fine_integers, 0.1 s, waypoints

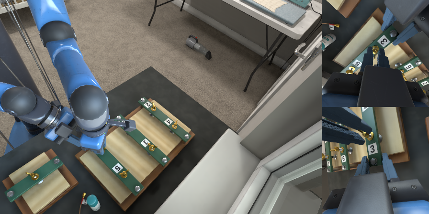R 502 123 912, 53 49 -69, 14 -86 -50, 33. L 560 132 948, 0 0 -100, -70 72 0, 15. Base. Camera 823 53 1521, -39 46 -80, 62 77 14
50243,12337,91171,-24789,249,-7741,3327,55998,13245,94764,11771,-29078,43,1452,0,0,0

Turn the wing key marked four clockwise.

50211,12382,91132,-24861,209,-7764,2360,56197,14106,96960,15204,-27539,58,2352,15,-3,-9
